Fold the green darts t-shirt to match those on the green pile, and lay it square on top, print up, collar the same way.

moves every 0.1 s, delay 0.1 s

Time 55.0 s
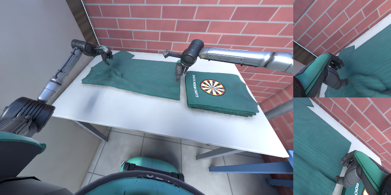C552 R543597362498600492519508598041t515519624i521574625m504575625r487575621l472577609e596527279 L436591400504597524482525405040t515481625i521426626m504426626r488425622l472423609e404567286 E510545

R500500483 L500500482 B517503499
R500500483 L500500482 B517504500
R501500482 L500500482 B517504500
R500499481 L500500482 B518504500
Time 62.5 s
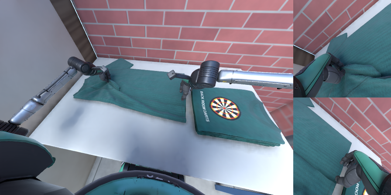C552 R544597329498600492518509598041t515519624i521574625m504575625r487575621l472577609e611526263 L434607368500600500482500402000t517452620i521440626m504445624r488448622l472446609e391568269 E510545

L500490499i499529487r500502500l501501500
L500489498
L500489498t504469480i499530486m501509495l500502500
L500489499i499530486r500501500
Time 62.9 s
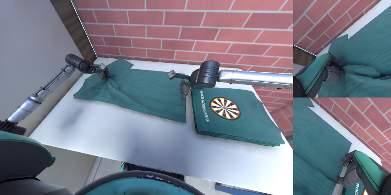C552 R544597329498600492518509598041t515519624i521574625m504575625r487575621l472577609e611526263 L434603368500600500482500402000t517452620i520440627m503448624r488450622l472448609e390566269 E510545

L500489499
L500489499
L500489499
L500490499m502508496
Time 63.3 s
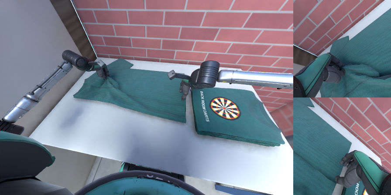C552 R544597329498600492518509598041t515519624i521574625m504575625r487575621l472577609e611526263 L434599368500600500482501402000t517451620i521440627m503448623r488450622l472448609e390565269 E510545

L500492499
L500494499t504469480
hold
hold
